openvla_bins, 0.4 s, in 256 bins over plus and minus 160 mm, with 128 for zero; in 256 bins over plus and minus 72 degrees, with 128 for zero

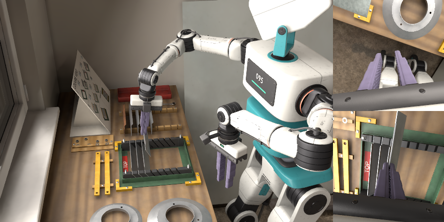R -97 87 1795, -10 85 51, 99 3 15, 1. L 192 228 1387, 1 85 52, -57 -42 70, 31. Base. Camera 1135, -1 -85 -52

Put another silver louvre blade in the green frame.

122 162 102 129 133 120 0 128 128 128 128 128 128 61 128 128 128
